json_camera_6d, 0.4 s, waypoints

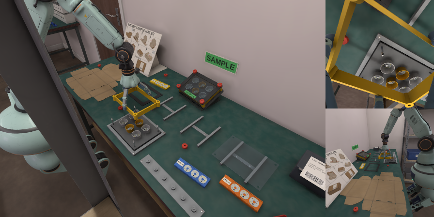R -156 -54 972, 4 76 65, 65 47 -60, 142, tips 0 -81 145, 78 43 141, -76 42 143. Base. Camera 694, -4 -76 -65
{"arm": {"position": [-0.156, -0.054, 0.972], "rotation": [0.758, -0.446, 0.475, 0.650, 0.470, -0.597], "gripper": 0.142, "thumb": [0.000, -0.081, 0.145], "index": [0.078, 0.043, 0.141], "middle": [-0.076, 0.042, 0.143]}, "base": [0.000, 0.000, 0.000]}

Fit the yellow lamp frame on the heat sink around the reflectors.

{"arm": {"position": [-0.156, 0.011, 0.904], "rotation": [0.760, -0.442, 0.477, 0.649, 0.465, -0.603], "gripper": 0.140, "thumb": [0.001, -0.073, 0.147], "index": [0.031, 0.034, 0.149], "middle": [-0.026, 0.031, 0.150]}, "base": [0.000, 0.000, 0.000]}
